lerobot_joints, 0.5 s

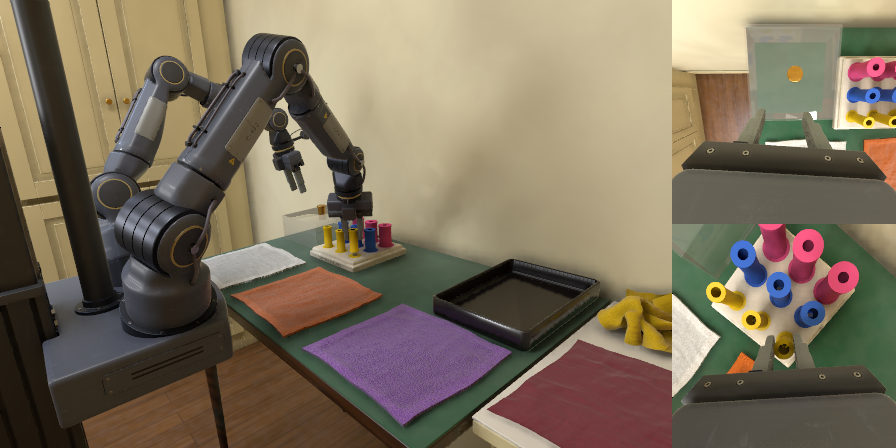R joints -20 46 -9 89 -4 33 -29, 567 -48 88, 24 24 -94, 70 -71 0, 25. L joints -5 34 -9 79 -16 52 -1, 595 256 178, 26 -2 -97, -9 -100 0, 53. Torso joints 495. Base. Camera -96 -868 412, 57 77 -27, 79 -61 -7
{"right_j1.pos": -20.0, "right_j2.pos": 46.1, "right_j3.pos": -9.0, "right_j4.pos": 89.0, "right_j5.pos": -4.4, "right_j6.pos": 32.9, "right_j7.pos": -29.1, "right_grip.pos": 23, "left_j1.pos": -5.5, "left_j2.pos": 33.8, "left_j3.pos": -9.4, "left_j4.pos": 79.3, "left_j5.pos": -15.7, "left_j6.pos": 52.1, "left_j7.pos": -1.4, "left_grip.pos": 48, "t1.pos": 494.5, "forward.pos": 0.0, "left.pos": 0.0, "turn_left.pos": 0.0}

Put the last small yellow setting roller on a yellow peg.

{"right_j1.pos": -19.5, "right_j2.pos": 47.2, "right_j3.pos": -8.9, "right_j4.pos": 89.3, "right_j5.pos": -4.4, "right_j6.pos": 31.3, "right_j7.pos": -29.3, "right_grip.pos": 20, "left_j1.pos": -5.5, "left_j2.pos": 33.8, "left_j3.pos": -9.4, "left_j4.pos": 79.3, "left_j5.pos": -15.7, "left_j6.pos": 52.1, "left_j7.pos": -1.4, "left_grip.pos": 48, "t1.pos": 494.5, "forward.pos": -0.1, "left.pos": -0.1, "turn_left.pos": 0.0}
